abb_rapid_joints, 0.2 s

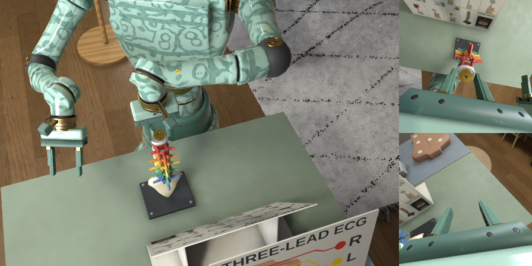R joints 48 28 -38 106 58 -102 -114, 595 -171 221, 64 10 -76, 15 -99 0, 61. L joints 106 21 -92 92 134 -113 -45, 489 67 313, 1 2 -100, 47 -88 -1, 41. Torso joints 326. Base. Camera 1144 300 1218, -59 -11 -80, -19 98 0
T_ROB_R: MoveAbsJ [47.6,27.9,-38.1,106.3,57.9,-102.3,-114.0], vmax, fine, tool0;
T_ROB_R: g_MoveTo 60.6;
T_ROB_L: MoveAbsJ [106.2,20.8,-91.7,91.6,134.3,-112.5,-44.7], vmax, fine, tool0;
T_ROB_L: g_MoveTo 41.4;
Set_torso [326.1];
Set_base [0.0,0.0,0.0];

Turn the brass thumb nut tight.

T_ROB_L: MoveAbsJ [110.7,20.7,-97.6,91.6,135.2,-106.1,-20.3], vmax, fine, tool0;
Set_base [0.1,0.0,0.0];
